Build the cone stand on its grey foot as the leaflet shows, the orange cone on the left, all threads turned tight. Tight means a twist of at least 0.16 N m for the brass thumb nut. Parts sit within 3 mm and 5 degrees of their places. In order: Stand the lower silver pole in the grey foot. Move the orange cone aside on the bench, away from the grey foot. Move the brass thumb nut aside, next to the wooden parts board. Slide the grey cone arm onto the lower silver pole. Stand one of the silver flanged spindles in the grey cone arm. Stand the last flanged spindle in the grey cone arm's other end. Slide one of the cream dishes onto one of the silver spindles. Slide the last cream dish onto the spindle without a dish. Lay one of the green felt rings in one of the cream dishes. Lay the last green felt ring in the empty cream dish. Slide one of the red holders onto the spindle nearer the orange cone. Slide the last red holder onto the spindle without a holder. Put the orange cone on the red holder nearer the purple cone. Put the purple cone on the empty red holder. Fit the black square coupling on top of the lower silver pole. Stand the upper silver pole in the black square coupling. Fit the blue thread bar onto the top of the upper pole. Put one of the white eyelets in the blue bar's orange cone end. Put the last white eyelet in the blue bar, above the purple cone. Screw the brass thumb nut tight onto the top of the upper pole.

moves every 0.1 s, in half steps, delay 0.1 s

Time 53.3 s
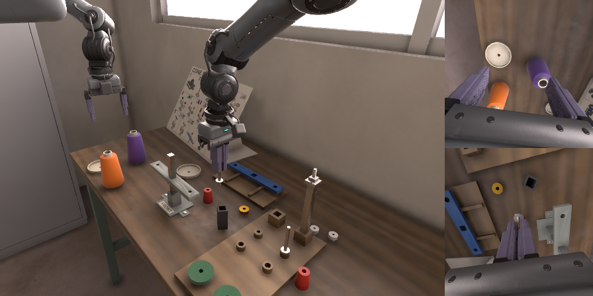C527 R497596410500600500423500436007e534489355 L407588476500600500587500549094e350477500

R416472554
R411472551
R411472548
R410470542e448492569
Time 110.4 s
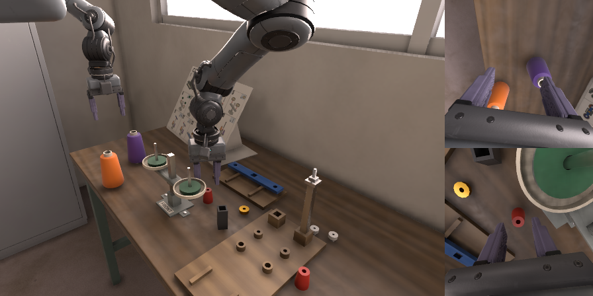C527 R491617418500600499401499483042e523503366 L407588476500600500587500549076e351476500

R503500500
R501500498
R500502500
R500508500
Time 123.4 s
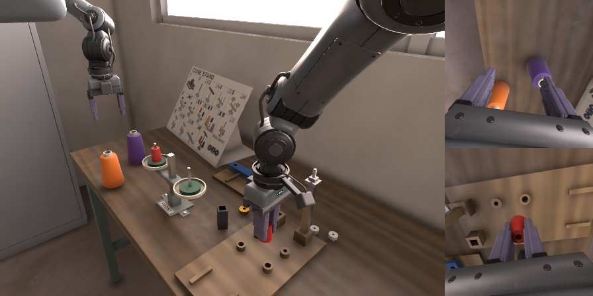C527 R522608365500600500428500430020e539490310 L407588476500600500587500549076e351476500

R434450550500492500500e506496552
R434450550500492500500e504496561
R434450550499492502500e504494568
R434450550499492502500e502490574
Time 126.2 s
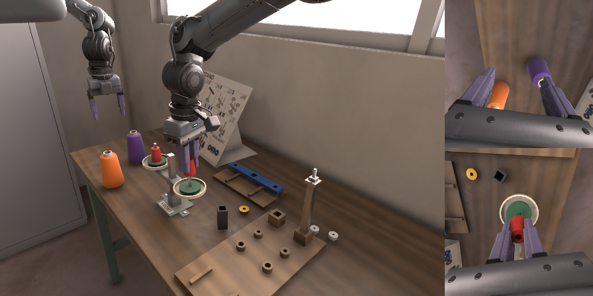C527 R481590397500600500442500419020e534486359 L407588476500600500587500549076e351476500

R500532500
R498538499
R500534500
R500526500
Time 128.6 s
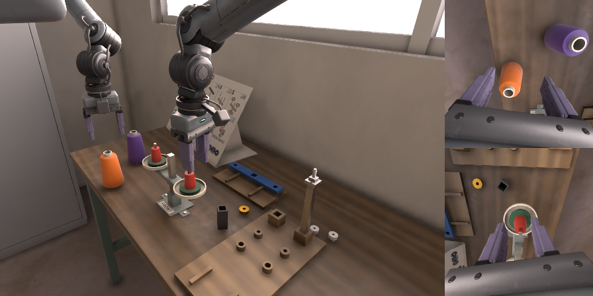C527 R488585391500600500441500419040e538480350 L414595450500600500590500544076e377488505

R577504435500504500500 L511512453
R578504434
R577504435500504500500 L499500502
R577504435500504500500
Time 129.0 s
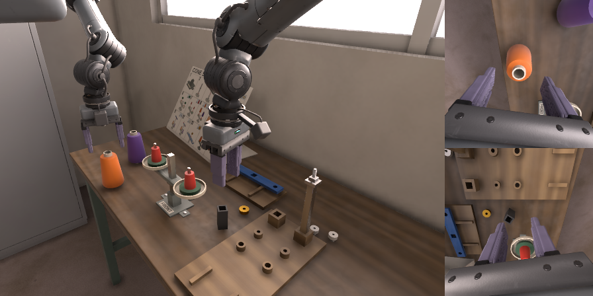C527 R506585376500600500439500421040e543476326 L416598438500600500591500541076e390496502

R578504434500504500500e486498396
R579504432500504500500
R578504434500504500500
R573504440500504500500
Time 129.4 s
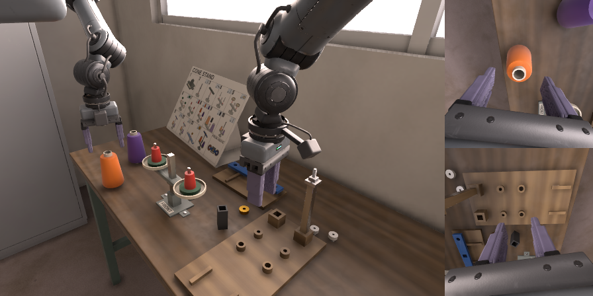C527 R523586361500600500436500423040e540475303 L416598439500600500591500541076e390496502

R545502464
R514500488
hold
hold
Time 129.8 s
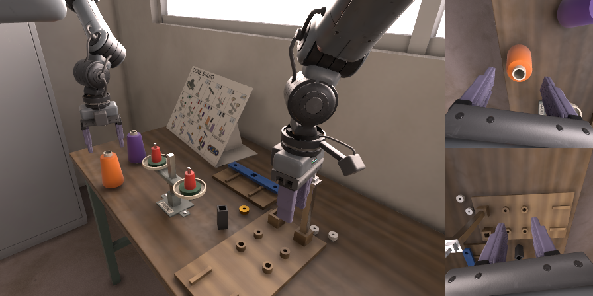C527 R533587353499600500435500424040e537473293 L416598439500600500591500541076e390496502

L500508500
L499520502
L499534502
L500546500
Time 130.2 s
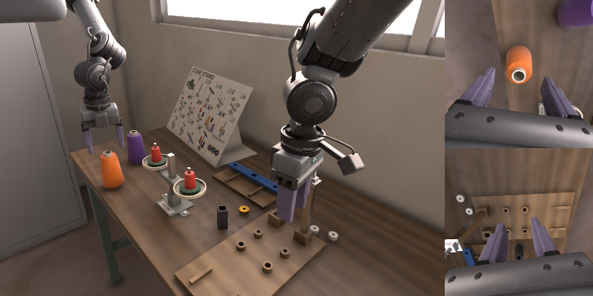C527 R533587353500600500435500424040e537473293 L416600439500600500591500541076e389497502

L500550500
L500548500
L500540500
L500528500
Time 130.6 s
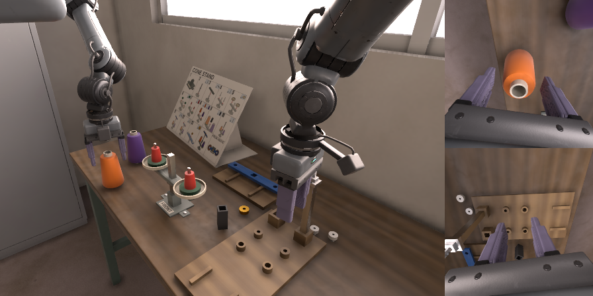C527 R533587353500600500435500424040e537473293 L416611439500600500591500541076e389502500

L500514500
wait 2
L500500500500500500460
L500500500500500500460
L500500500500500500460
hold
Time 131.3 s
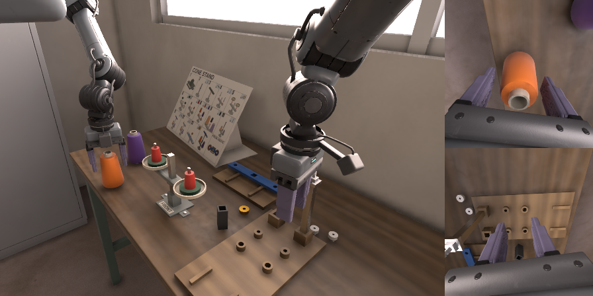C527 R533587353500600500435500424040e537473293 L416615439500600500591500541076e389504499

hold
L500500500500500500460
L500500500500500500460
L500500500500500500490
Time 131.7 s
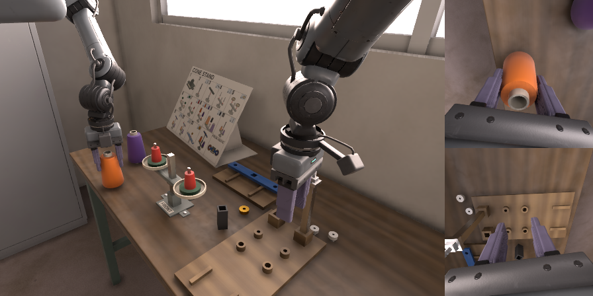C527 R533587353500600500435500424040e537473293 L416615439500600500591500541052e389504499

L500500500500500500490
L500500500500500500490
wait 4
L500488500
L504474498e505486506
L520454493500496500500e524484505
L541434486500492500500e545482504
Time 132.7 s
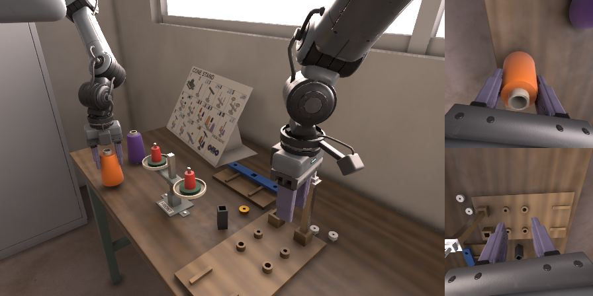C527 R533587353500600500435500424040e537473293 L416612439500600500591500541052e389502500

L549426482500492500500e558482499
L552426481500492500500e566480495
L549428482500492500500e570474493
L549428482500492500500e574466491
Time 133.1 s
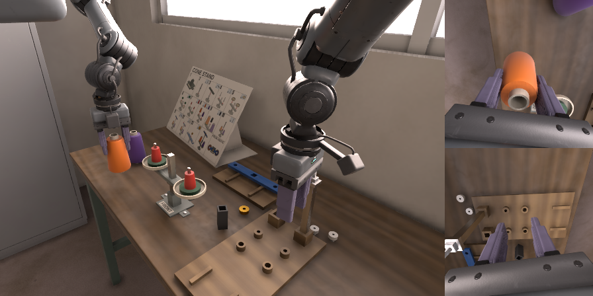C527 R533587353500600500435500424040e537474293 L426596435500600500588500547052e401498500

L550428483500492500500e584446488
L552428481500492500500e591424486
L553432480500490500500e587418478
L556436479502490501500e582416472
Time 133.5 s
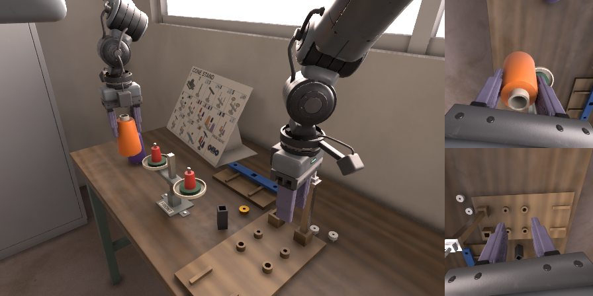C527 R533587353500600500435500424040e537474293 L437580431501600500585500552052e419486498

L563440477499490502500e567420468
Re502496501 L569448475499488502500e557424465
L571476473500488500500e556456462
L568506474501488498500e548492463
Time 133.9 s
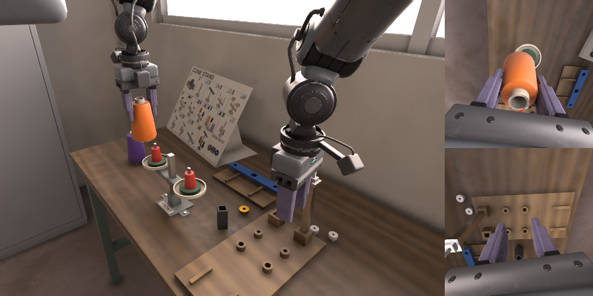C527 R533587353500600500435500424040e537473293 L451567426499600500580500559052e435469491

L542524481
L514526495
L500518503
L499506502
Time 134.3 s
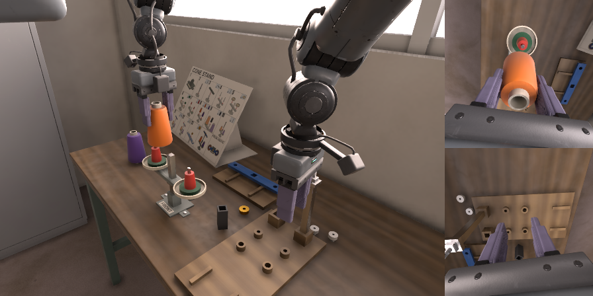C527 R533587353500600500435500424040e537473293 L460571422500600501577500564052e442470485

hold
hold
L485498516
L472498534
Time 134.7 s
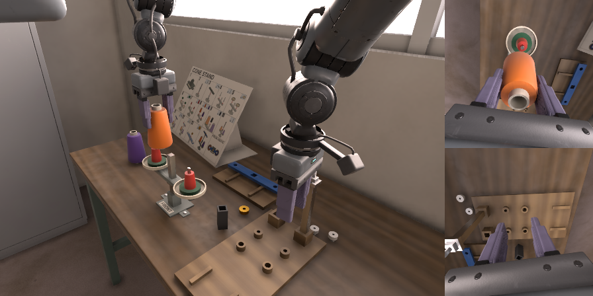C527 R533587353500600500435500424040e537473293 L460572422500600500577500564052e441470485

L473500535
L481500526
L489502512
L498506503
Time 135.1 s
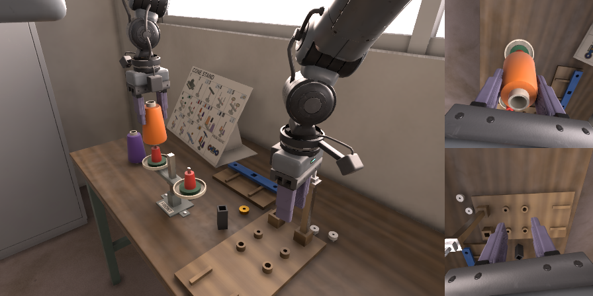C527 R533587353500600500435500424040e537473293 L455572429500600500577500564052e434470491

L500508500
L500512500
L500522500
L500530500
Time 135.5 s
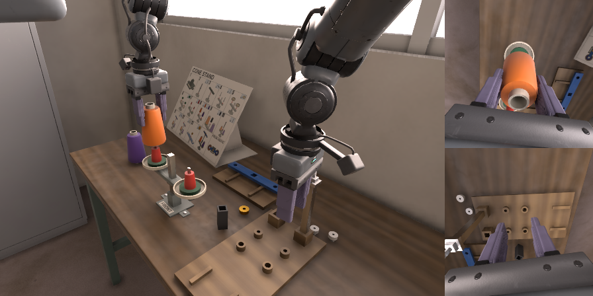C527 R533587353500600500435500424040e537473293 L454574429500600500577500564052e434471491

L500534500
L500534500e501520498
L500534500e504518495
L500532500e502522494
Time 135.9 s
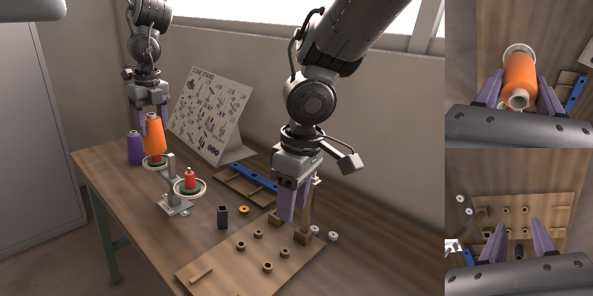C527 R533587353500600500435500424040e537473293 L454581429500600500577500563052e434476490

L500522500e500516497
L500512500498500499500e497506500
L500506503497500498500
L495506506495500496500
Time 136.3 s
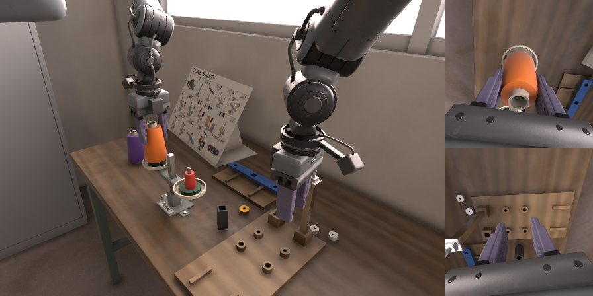C527 R533586353500600500435500424040e537473293 L454586429500600500577500564052e434480490

L494506508492500494500
L494506508492500494500
L495506506492500494500
L495508504494500495500
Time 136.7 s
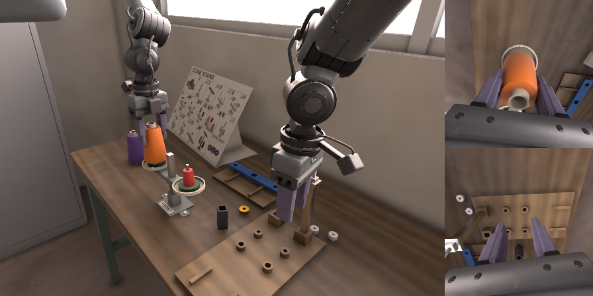C527 R533587353500600500435500424040e537473293 L453588431504600495577500564052e428481494

hold
hold
L500502500500500500500
hold
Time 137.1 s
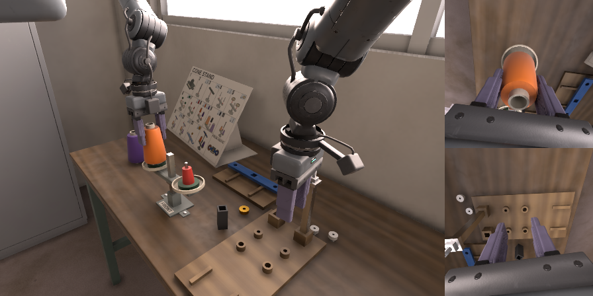C527 R533587353500600500435500424040e537473293 L453588431507599492577500564052e424481496

R500500500
L498502499500500500520
hold
hold
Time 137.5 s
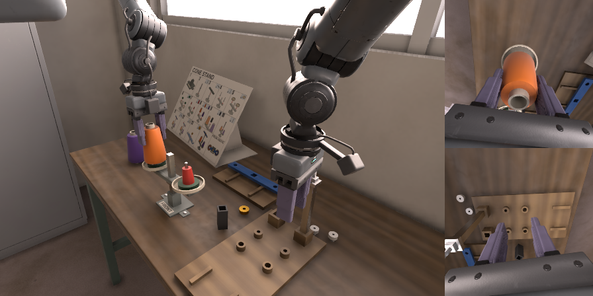C527 R533587353500600500435500424040e537473293 L453588431507599492577500564052e423481496

hold
hold
L502500501
hold
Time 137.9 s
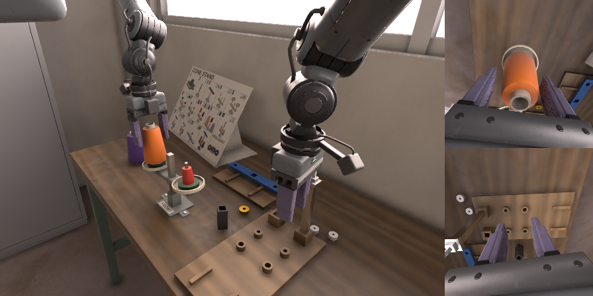C527 R533587353500600500435500424040e537473293 L453589431507599492577500564072e423482496

hold
hold
L500468500
L500436500
L500424500
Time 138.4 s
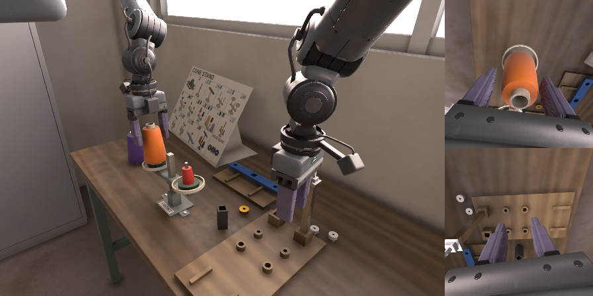C527 R533587353500600500435500424040e537473293 L453586431507599492577500563072e423480497

L496430505502500501504e497448508
L481450531502504501500e467450520
L465478559502510504500
L455512569504512505500
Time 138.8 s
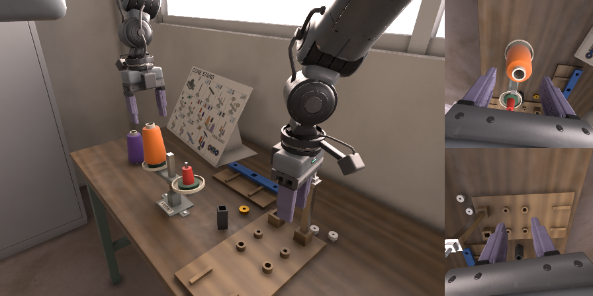C527 R534586353500600500435500424040e537473293 L451571434507599492578499563072e420469500

L458540566503512502500
L460552565503510502500e416540522
L458552569505510504500
L458550569504512501500e418532508
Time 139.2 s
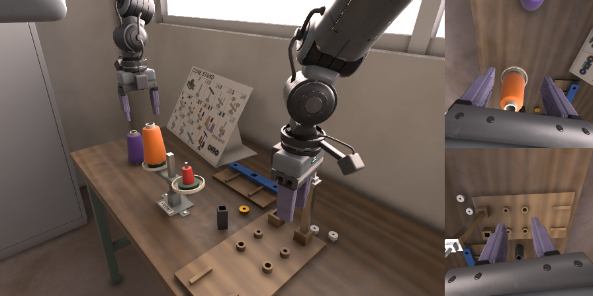C527 R534587353500600500435500424040e537473293 L442578449503600494583500555076e402472505

L459548567504512501500e418530506
L459548567503510502500e429524501
L459548567503510502500e435524496
L461548568504512501500e441518495
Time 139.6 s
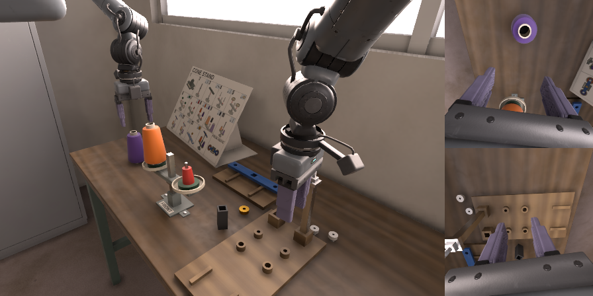C527 R533587353500600500435500424040e537473293 L433589464501600497588500548076e385478507

L462544564504512501500e454510495
L475526539
L493508512
L500502500502500501500
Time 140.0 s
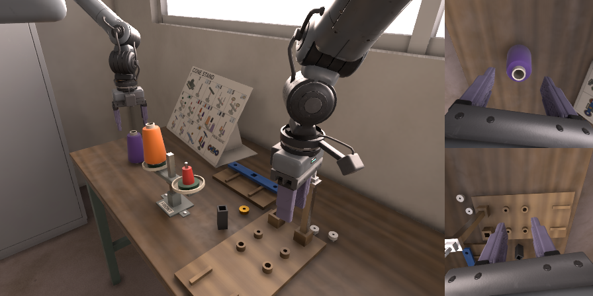C527 R533587353500600500435500424040e537473293 L425598477500600499591500542076e375481506

L501500498
hold
L500500500
L501508498
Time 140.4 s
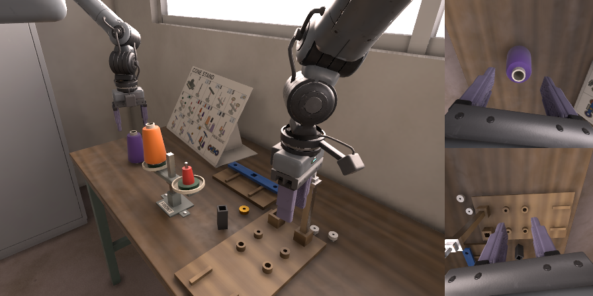C527 R533587353500600500435500424040e537473293 L425598477500600500591500541076e375481506

L501518496
L500534497
L500546500
L500550500
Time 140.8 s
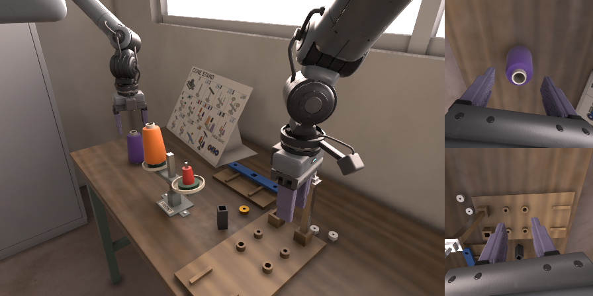C527 R533587353500600500435500424040e537473293 L425602477500600500591500542076e377483506

L500548500
L500540500e503530492
L500528500e495524494
L500514500
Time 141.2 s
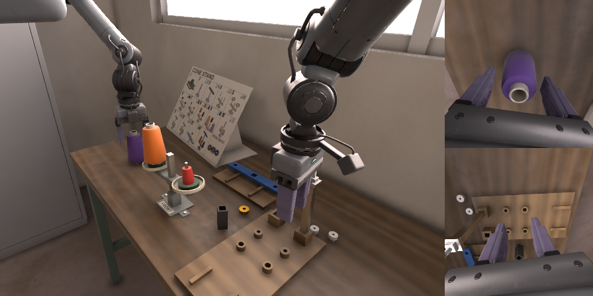C527 R533586353500600500435500424040e537473293 L425613477499600500591500542076e380490504

L502504501
hold
L500500500500500500460
L500500500500500500460
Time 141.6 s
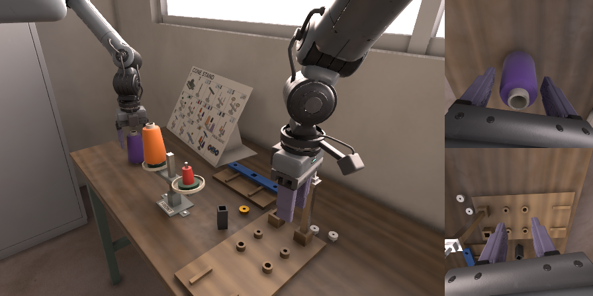C527 R533587353500600500435500424040e537473293 L425615477500600500591500542076e380491504

L500500500500500500460
L500500500500500500460
L500500500500500500460
L500500500500500500490
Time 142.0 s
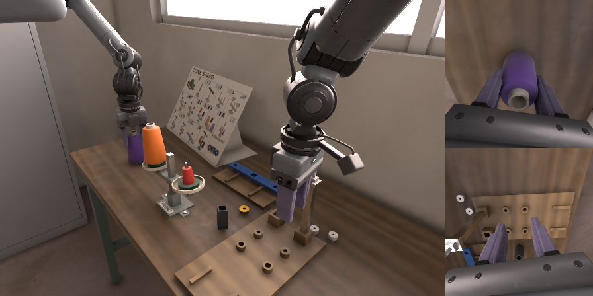C527 R533587353500600500435500424040e537473293 L425615477500600500591500542051e380491504

L500500500500500500490
L500500500500500500490
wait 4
L500488500
L502472497
L522446484498498499500
L544424468498496499500
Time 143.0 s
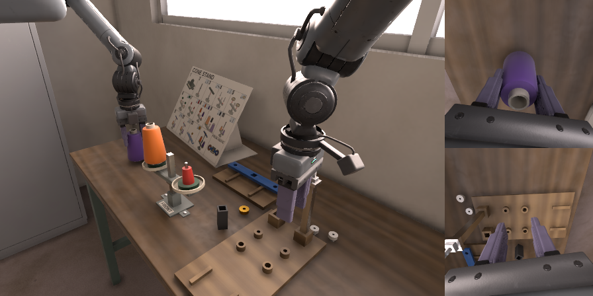C527 R533587353500600500435500424040e537473293 L425612476500600500591500542050e379490504

L553414460498496499500
L551416459498496499500e541472506
L549416459497494500500
L549416459
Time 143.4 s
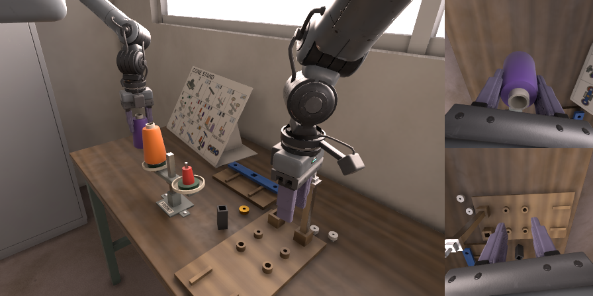C527 R533587353500600500435500424040e537473293 L436594468501600499590499544050e384484506

L548416456500496500500
L547416455498494499500
L545416454e561458496
L545418451497496500500e576436490
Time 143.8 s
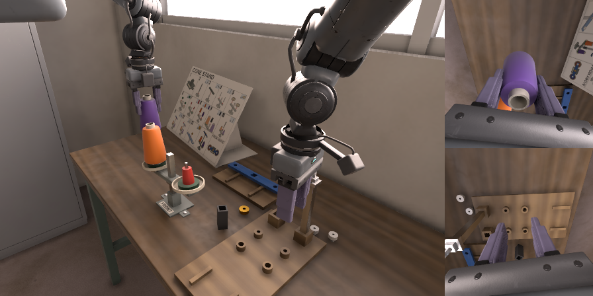C527 R533587353500600500435500424040e537473293 L446575459502600498588500548050e395478506

L552432441498494499500e588432484
L558452433498494499500e596446470
L559476422496494499500e599472459
L562492414496492499500
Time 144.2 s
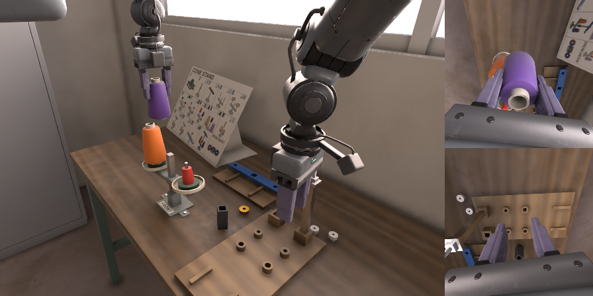C527 R533587353500600500435500424040e537473293 L457560446502600497586500551050e414465502

L560502410497492498500
L554506408497492498500
L552506409497492498500
L548508406498492496500e578516431
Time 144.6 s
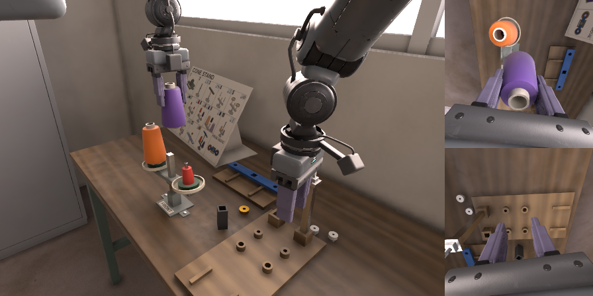C527 R533587353500600500435500424040e537473294 L470560426503600494583500556050e435467490

L545508404498494496500e574512426
L541510403497494498500e564516426
L535514404497492498500e556524422
L532520411497492498500e548524423
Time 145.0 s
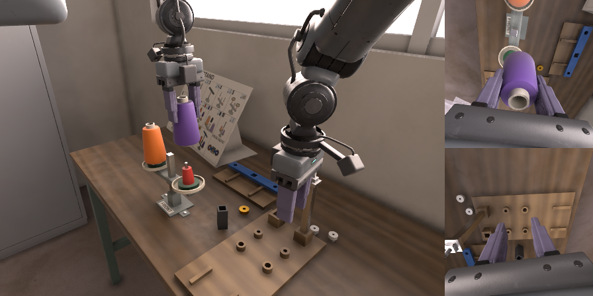C527 R533587353500600500435500424040e537474293 L480562405505600493579500561050e451470474

L517528448
L505528484
L500516503
hold
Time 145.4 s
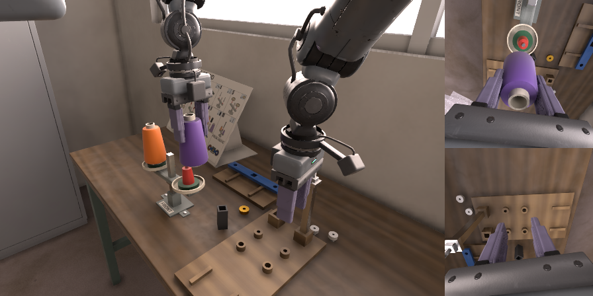C527 R533587353500600500435500424040e537473293 L485568392506599492577500564050e458475463

L500500500
hold
L496500505
L484498521
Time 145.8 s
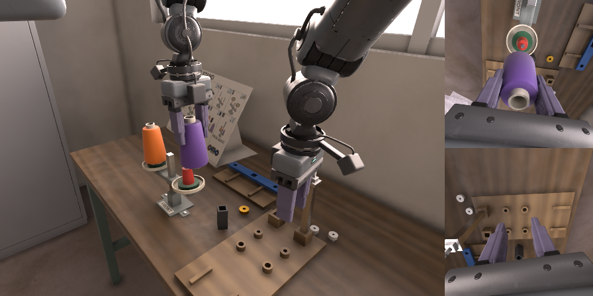C527 R533587353500600500435500424040e537473293 L485568392507599492577500564050e458476463

L471498535
L469500537
L478502529
L490506513
